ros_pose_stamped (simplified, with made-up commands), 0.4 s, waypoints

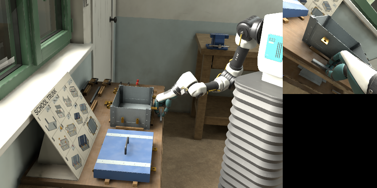R 360 -382 39, 6 -5 -100, 76 -64 8, 4, tips 15 38 124, 24 56 126, 6 57 125, -10 40 61, -21 39 55. Base. Camera 1339 761 765, -55 -74 -38, -81 58 4
pose: {position: {x: 0.3596, y: -0.3821, z: 0.0394}, orientation: {x: 0.906, y: 0.421, z: 0.017, w: 0.034}}
gripper: {position: 0.0036}
thumb: {thumb_x: 0.0148, thumb_y: 0.0380, thumb_z: 0.1243}
index: {index_x: 0.0238, index_y: 0.0563, index_z: 0.1256}
middle: {middle_x: 0.0060, middle_y: 0.0570, middle_z: 0.1248}
ring: {ring_x: -0.0098, ring_y: 0.0400, ring_z: 0.0606}
little: {little_x: -0.0206, little_y: 0.0393, little_z: 0.0547}
base: {forward: 0.0000, left: 0.0000, turn_left: 0.000}

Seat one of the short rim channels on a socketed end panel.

pose: {position: {x: 0.3600, y: -0.3821, z: 0.0434}, orientation: {x: 0.907, y: 0.420, z: 0.019, w: 0.031}}
gripper: {position: 0.0000}
thumb: {thumb_x: 0.0169, thumb_y: 0.0545, thumb_z: 0.1182}
index: {index_x: 0.0223, index_y: 0.0484, index_z: 0.1230}
middle: {middle_x: 0.0057, middle_y: 0.0514, middle_z: 0.1224}
ring: {ring_x: -0.0097, ring_y: 0.0417, ring_z: 0.0568}
little: {little_x: -0.0210, little_y: 0.0404, little_z: 0.0515}
base: {forward: -0.0004, left: 0.0008, turn_left: 0.000}
